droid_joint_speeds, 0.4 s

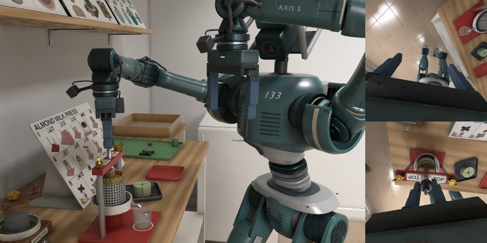R joints 109 19 -94 67 -74 99 -109, 544 -102 247, 0 2 -100, -39 -92 -1, 27. L joints 150 39 -118 100 135 -97 53, 375 182 362, 0 0 -100, 0 -100 0, 110. Torso joints 412. Base. Camera 843 736 491, -52 -83 -21, -85 53 0

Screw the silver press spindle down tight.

[0.09, -0.01, -0.16, 0.01, 0.12, -0.09, 2.00, 0.81, 0.00, 0.00, 0.00, 0.01, 0.00, 0.00, 0.00, 0.00, 0.002, 0.000, 0.000, 0.000]
